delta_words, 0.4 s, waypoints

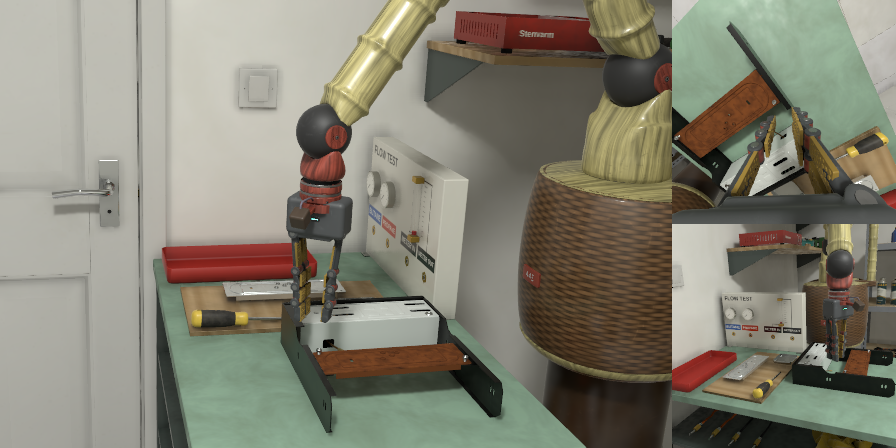R -7 493 1250, 0 100 1, -95 -1 30, 26. Camera 620, 1 27 96, 100 -5 0

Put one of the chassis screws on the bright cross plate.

R right 14 down 22 near 20 cw 12 close 3
